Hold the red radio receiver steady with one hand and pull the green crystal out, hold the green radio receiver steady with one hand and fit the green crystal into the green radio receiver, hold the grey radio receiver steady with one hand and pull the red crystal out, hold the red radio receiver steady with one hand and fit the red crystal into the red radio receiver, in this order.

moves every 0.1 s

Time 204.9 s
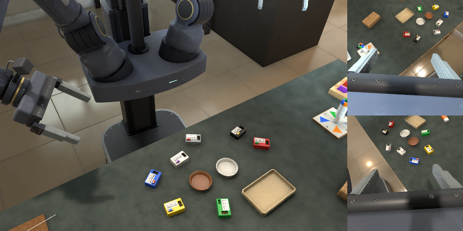C545 R451621366579560505499509400110e408552434 L579598454488566426403506521110e523547543

R500499501500500500460 L500499501
R504502500500503500460
R512506498500506500460
R521510495499511500500
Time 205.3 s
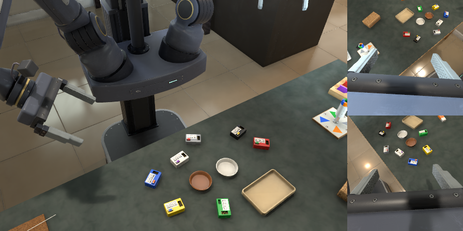C545 R455622365580560501493510401106e408552435 L579598454488566426403506521110e523547543

R528514492498515500500
R533517491498518499460
R535518491498519499461
R537519490499521500500
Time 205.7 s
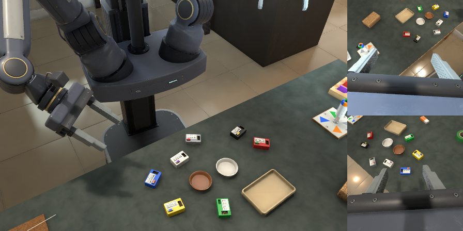C545 R468630361577560479468508405070e410551436 L579598454488566426403506521110e523547543

R537519490499521500500
R536519490498520500500
R536519490498520500500 L499500501
R531516492498518500500
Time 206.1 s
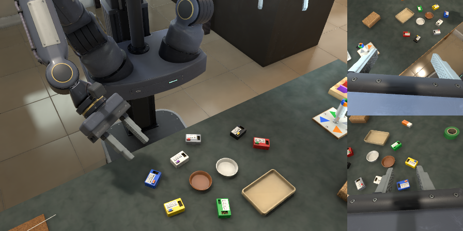C545 R484638356568559457443506418045e414551433 L579598454488566426403506521110e523547543

R523512494499514500500
R516508496499510500500
R515509497500508500500
R516510497500509501500
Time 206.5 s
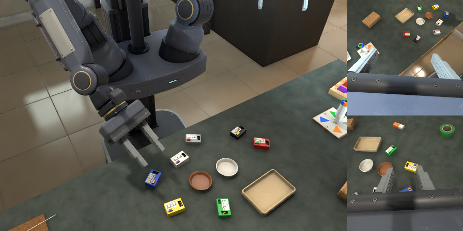C545 R491643354561559448432506427045e417553428 L579598454488566426403506521110e523547543

R520511496500511501500
R523510495499512500500
R524512493498514500500
R526514491498516501500
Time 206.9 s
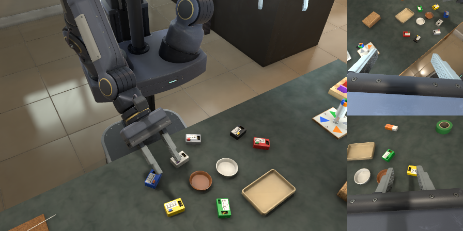C545 R500648351550559437420504440045e441552430 L579598454488566426403506521110e523547543

R531516490498518501500e599520532
R535517490499520500500e608535545
R537517490498521500500e603550551
R537517490498521500500e584558546
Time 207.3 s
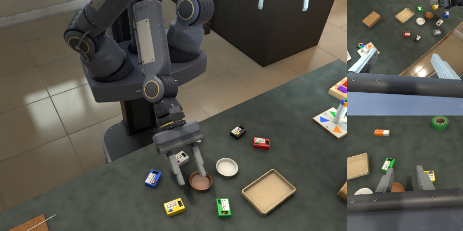C545 R515655347531559425407502463045e481565445 L579599454488566426403506521110e523547543

R536519490498520501500
R535519490498520501500
R530519491499518500500
R524516493499514500500
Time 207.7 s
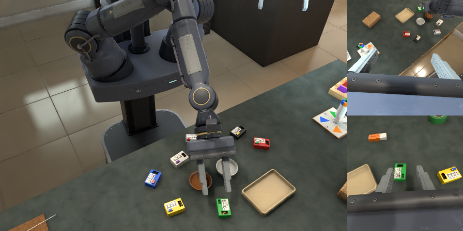C545 R529663342510557419401501489045e501586454 L579599454488566426403506521110e523547543

R517511495500510500500e509521492
R509505498500506500500e503510493
R502501499e500503496
Re500501499
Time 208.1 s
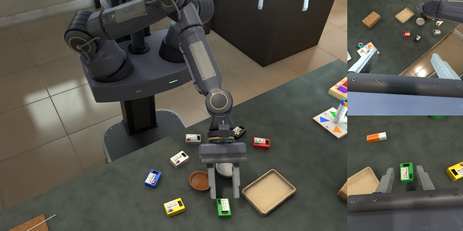C545 R532665341503557418400500496045e504592452 L579599454488566426403506521110e523547543

hold
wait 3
R498499501 L497499501
hold
hold
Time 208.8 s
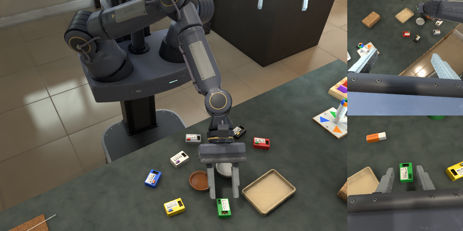C545 R532665342504557418400500496045e504592452 L579599454488566426403506521110e523547543

hold
R499507496
R498514492e501509488
R498517491e500509485 L499499500
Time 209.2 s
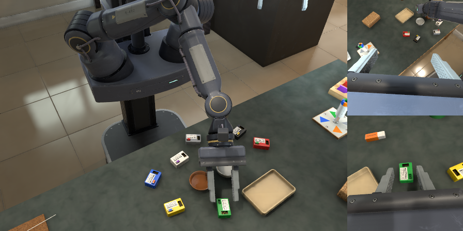C545 R532668340504557418400500496045e504594450 L579599454488566426403506521110e523547543

R498513493e500508488
R499507496e500505493
Re500502497
hold
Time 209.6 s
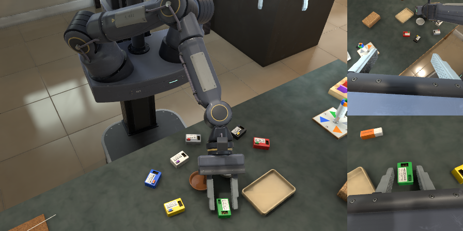C545 R532672338504557418400500496045e504596446 L579598454488566426403506521110e523547543

hold
R499499501500500500460
R499499501500500500460
R499499500500500500460
hold
R498499500500500500462
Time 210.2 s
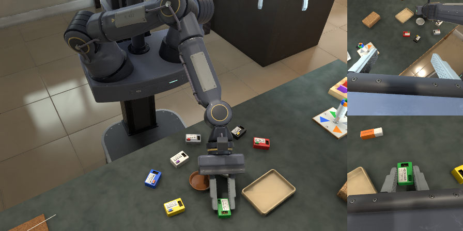C545 R532672338503557418400500496029e504596446 L579598454488566426403506521110e523547543

hold
R499499501500499500500
R500497503500496500500
R500496505500492500500
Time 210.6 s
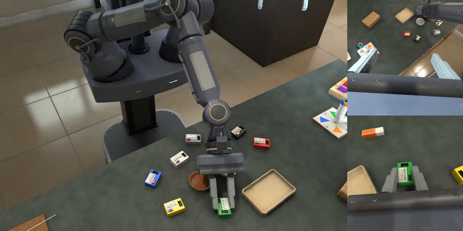C545 R532671338507558418400500492029e503595447 L579598454488566426403506521110e523547543

R499497507499488500500e498491505
R500499508499486500500
R500500510500483500500
R500499510501483500500
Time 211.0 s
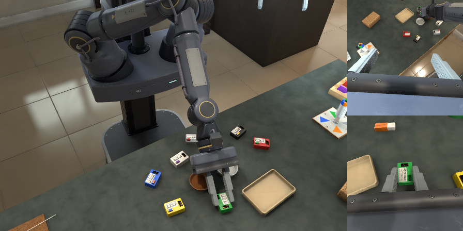C545 R532671342524557421404499471029e504593450 L579598454488566426403506521110e523547543

R500498510501485500500
R500500507500488500500
R500503505500492500500
R499503503500495500500
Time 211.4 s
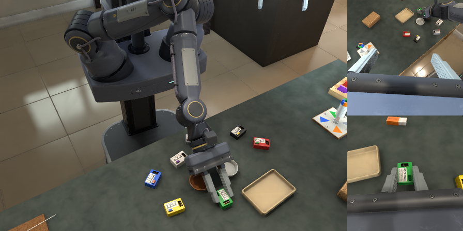C545 R533672344535558426410500457029e505595453 L579598454488566426403506521110e523547543

hold
hold
R499500500
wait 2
R499500500500500500516 L499499500500500500460
L499499500500500500460
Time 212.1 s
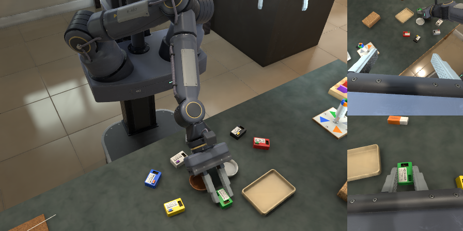C545 R533672345536558427410500455029e505596453 L579598454488566426403506521109e523547543

L498499501500500500460
L498499501500500500460
L498499501500500500473
hold
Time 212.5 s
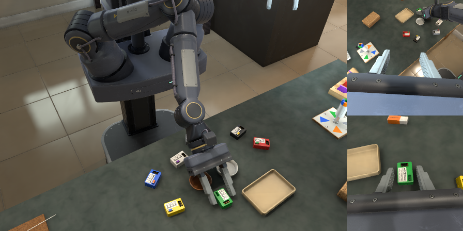C545 R533672344536558427410500456045e505596453 L579598454488566426403506521060e523547543

R499499501
hold
R499497501 L498500499
R497489504 L497508493
R496480509 L496517486
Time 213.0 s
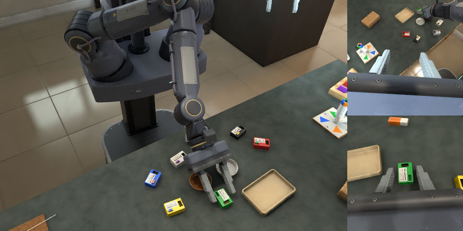C545 R532670346536558427410500455045e505594454 L578601452488566426403506521060e524547543

R499476516500496500500 L494527478
R504477522500490500500 L493534471500499500500
R510485526500485500500 L492540467501499501500
R515492529500482499500 L492542465501499501500
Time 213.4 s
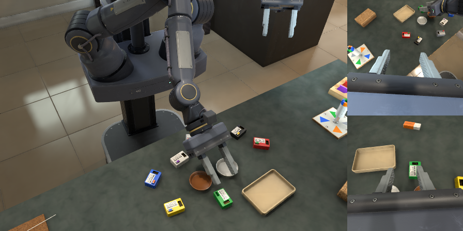C545 R535662355547558433418500442045e502586459 L576616440487567427402504521060e532546537

R517497529500481499500e502501512 L492543465501499501500
R517497528500482500500 L492542466
R517497529500481500500 L492543465500499500500
R517498529500481500500 L492542465500499501500
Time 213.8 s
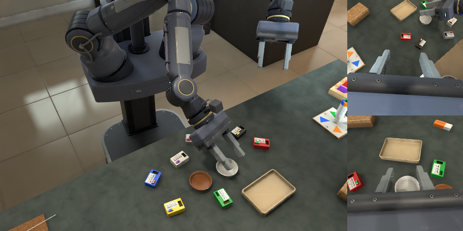C545 R543661366563557448437500423045e502585463 L573633425487567427402503520060e546546524

R517498529500481500500e499498501 L492542465
R518498529500481500500e499499500 L492543464501499501500
R517499529500481499500e499500498 L493542465
R517500528500481499500e500500496 L493541464500498500500
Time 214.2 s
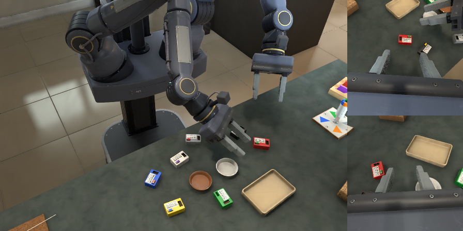C545 R551661378575557466459500409045e501584463 L570651410487568428402501519060e561552506

R516502526500482500500e501502495 L493538466500498500500
R514504524500484500500e502503495 L494534469500499501500
R510505520501487500500e502505495 L495526475
R507504514501491500500 L496517482500499500500
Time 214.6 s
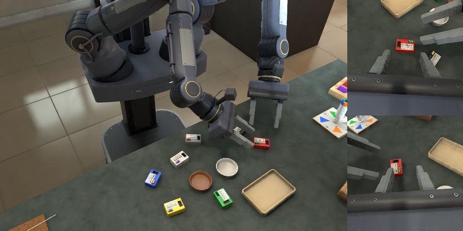C545 R557663387580557483479500402045e502585462 L567665398487568428402500518060e575564493

R503503507500495500500 L498508490
hold
R499499501
hold
hold
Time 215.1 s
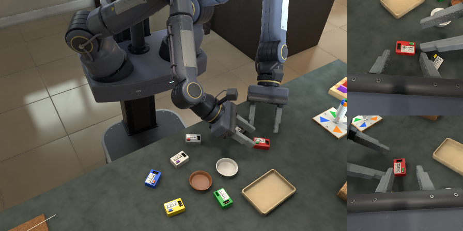C545 R557663388581557485482500402045e502586461 L567666397488568428402500517060e577567491

hold
hold
L499499500
hold
hold
hold
R499499500500500500465
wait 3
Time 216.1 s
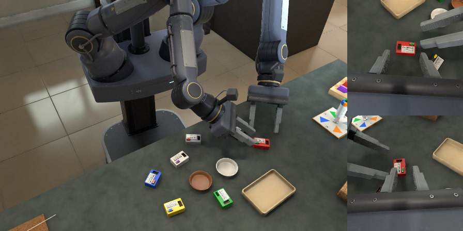C545 R558663388580558485482500402024e502586461 L567666397488568428402500517060e577567491

hold
hold
hold
hold
L498503498
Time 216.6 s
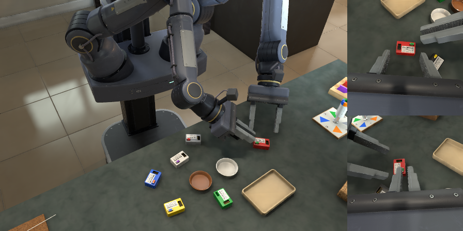C545 R558663388580557485482500402010e502586461 L567666397488568428402500517060e577567491

L497510495
L496515492
L496514492
L498509494500500500500
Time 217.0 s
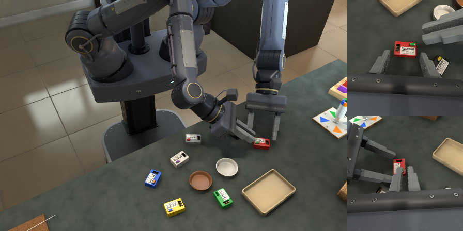C545 R557663388580558485482500402010e502586461 L566672393487568428402500517060e577570485

hold
hold
hold
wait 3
L498500501
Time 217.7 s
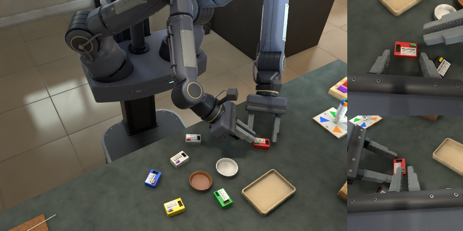C545 R558663388580557485482500402010e502586461 L566672393487568428402500517060e577570484

hold
hold
hold
R506502501 L498499500500500500460
R513505502 L498499500500500500460
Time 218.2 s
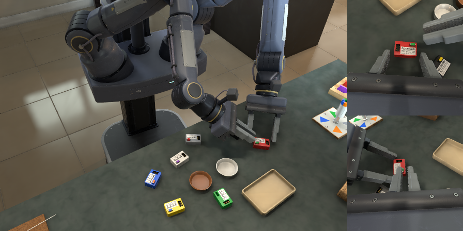C545 R558664388581557485482500402010e502586461 L566672393487568428402500517060e577570483

R515506503 L499499500500500500460
R511505503500499499500
R505504501 L499499501500500500460
R501506500 L498500501500500500490
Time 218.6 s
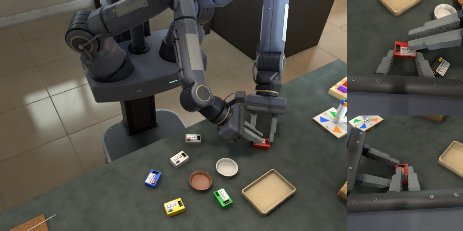C545 R564666389581557486483500401010e504589461 L566672393487568428402500517044e577570484

R499506500 L499500501500500500490
R499505501e503506501 L499500501500500500490
hold
hold
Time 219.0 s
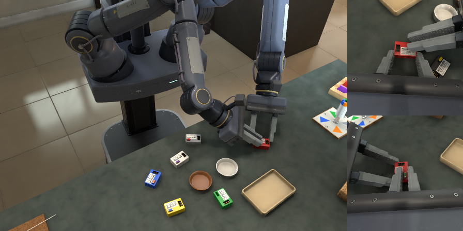C545 R564669389581557486483500401010e505590461 L566672393487568428402500518044e577570484

hold
L498500500
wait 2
R499499500500500500490
hold
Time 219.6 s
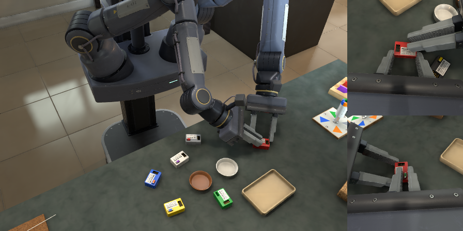C545 R564669389581557486483500401010e505590461 L566672393487568428402500517044e577570483

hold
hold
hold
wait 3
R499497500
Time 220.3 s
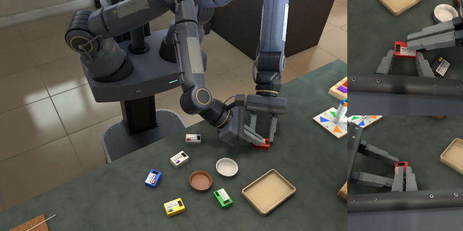C545 R564669389581557486483500401003e505590460 L566672393487568428402500517044e577570483

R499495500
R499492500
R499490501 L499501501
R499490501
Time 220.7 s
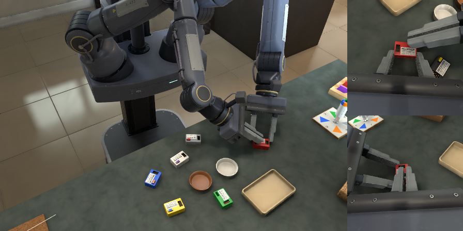C545 R564666389581557486483500401004e504589461 L566672393487568428402500517044e577570483

R498491500
R498490500
R499489500
R499493500
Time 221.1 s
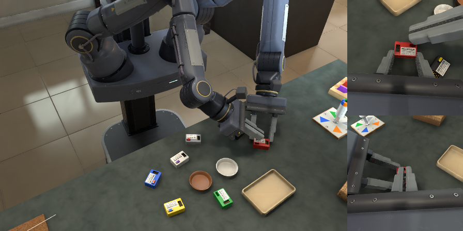C545 R564662389581557486483500401003e502586461 L566672393487568428402500517044e577570483

hold
hold
R499499501 L499500501500500499516
hold
hold
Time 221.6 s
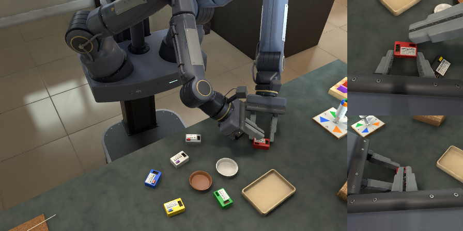C545 R564662389581557486483500401003e502586461 L566673393487568428402500517053e576570483

hold
R499497500e501502502 L498498501
R498488500500501500500e499497504 L498490504
R497481499e495491505 L499480506e503494520
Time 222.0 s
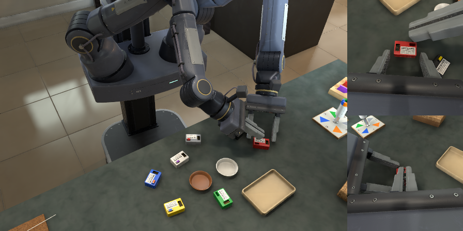C545 R563660388581557486483500402003e502585462 L566671394487568428402500518060e577569484

R493483494500504500500 L498478503500503500500e501494516
R488492488500507500500 L495484497500505500500e495494504
R486496486500509500500 L492488492500507500500e487491492
R483498483500511500500 L489490487500510500500
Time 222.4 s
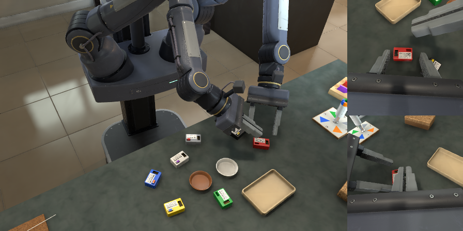C545 R560656385579557479474500403003e501582463 L565664393483568429403500523060e575566488

R479499478500514500500 L485493478500514500500
R475500473500517500500e501501501 L481497470500517500500
R472500471500519500500 L479500466500519500500
R473500472499519500500 L480500466500519500500
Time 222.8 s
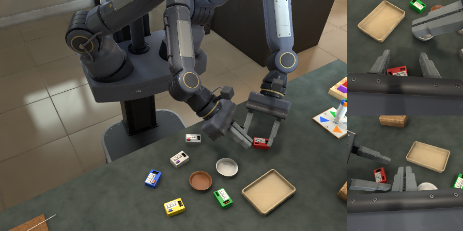C545 R550656374573557462453500412003e500582464 L558663382467568435411500545060e568567475

R473500472499519500500 L479499466500519500500
R472501471500518500500e502504497 L478499466500519500500
R472501471500518500500e503505496 L479500466500518499500
R472502471500519500500e503506494 L479500465500518500500
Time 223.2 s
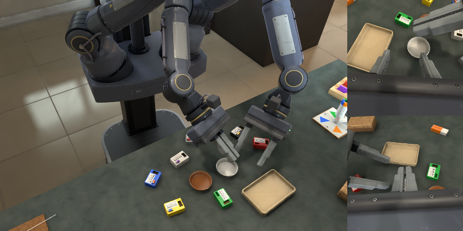C545 R539656363560557444432500427003e501583463 L550663368451569446426500567060e564575460

R472502472500519500500 L479501466500519500500
R474503473500518500500 L480502468499518500500
R476504475499516500500 L481503469499517500500
R479505479499514500500 L484504474499514500500
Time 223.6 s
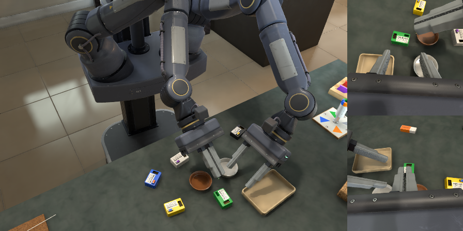C545 R529658351544557431416500446003e501584459 L541664354438568461446500584060e559590446

R484506484500510500500 L488506481500510500500
R490504491500507500500 L492504488499506500500
R495502496 L496502494
L499499499499501500500
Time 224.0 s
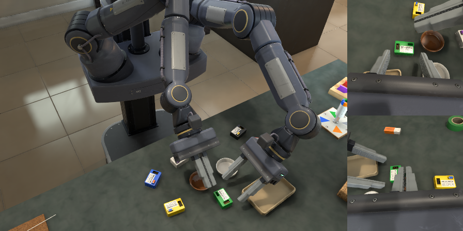C545 R524660346536557426410500456003e502586457 L538666348435568467455500589060e556601439

hold
hold
L496506498
L493512496
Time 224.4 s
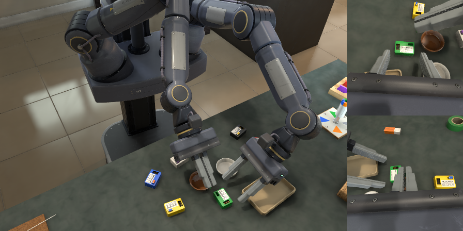C545 R524660347536557426410500456003e502586457 L538667348434568468456500590060e555602439

L491515496
L493511497
L496506498
hold
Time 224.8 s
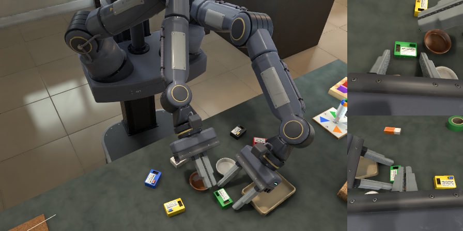C545 R524660347536557426410500456003e502586457 L535672346434568468456500590060e554606437

L499499501
hold
R500500500 L499499501500499500460
R505502500 L499499501500499500460
